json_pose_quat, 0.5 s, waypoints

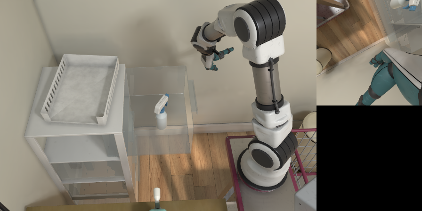R 347 -572 316, -77 -48 -41, 46 2 -89, 96, tips 15 -12 123, 21 106 124, 4 106 125, -12 107 122. Camera 637 414 1260, 0 -62 -78, -100 4 -2
{"arm": {"position": [0.347, -0.572, 0.316], "rotation": [0.206, -0.491, -0.683, 0.500], "gripper": 0.096, "thumb": [0.015, -0.012, 0.123], "index": [0.021, 0.106, 0.124], "middle": [0.004, 0.106, 0.125], "ring": [-0.012, 0.107, 0.122]}}

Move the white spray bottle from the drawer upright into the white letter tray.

{"arm": {"position": [0.461, -0.525, 0.286], "rotation": [-0.014, -0.758, -0.578, 0.302], "ring": [-0.013, 0.107, 0.122]}}
